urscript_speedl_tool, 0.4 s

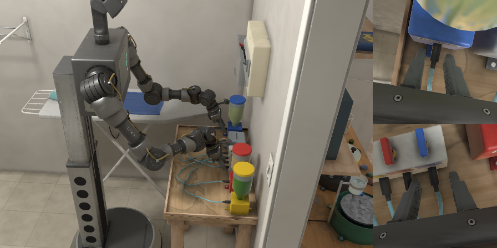R 208 1242 1472, 47 88 -3, -6 0 -100, 41. L 230 1242 1807, 47 88 -3, -7 0 -100, 27. Base. Camera 1298, 1 56 83, 100 -2 0

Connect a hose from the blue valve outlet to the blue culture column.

speedl(in_tool([-0.030, -0.002, -0.170, 0.00, 0.00, 0.00]), a=5) # right
rq_move(93) # right
speedl(in_tool([-0.029, 0.001, -0.170, 0.00, 0.00, 0.00]), a=5) # left
rq_move(94) # left
set_base([0.000, 0.000, 0.000])
